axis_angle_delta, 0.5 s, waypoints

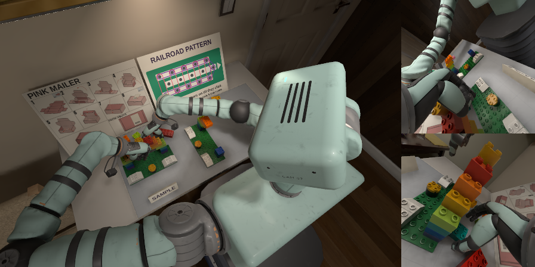R 473 190 45, -15 2 -99, 16 99 0, 60, tips 13 3 104, 18 76 105, 3 76 105. L 371 252 133, -2 -1 -100, 2 100 -1, 0, tips 18 -36 68, 15 -37 103, 5 -37 63. Base. Camera 35 232 798, 42 -28 -86, -50 -86 4

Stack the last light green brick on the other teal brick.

right position: -0.1 0.0 -2.0; gripper: 2.2; thumb: 0.0 1.8 0.0; index: 0.0 -1.9 0.0; middle: 0.0 -1.8 0.0
left position: 0.0 0.0 0.0; rotation: 0.99 0.12 0.08 0.1; thumb: 0.0 -0.1 0.0; index: 0.0 -0.1 0.0; middle: 0.0 0.0 0.0
base: 0.0 0.1 0.0
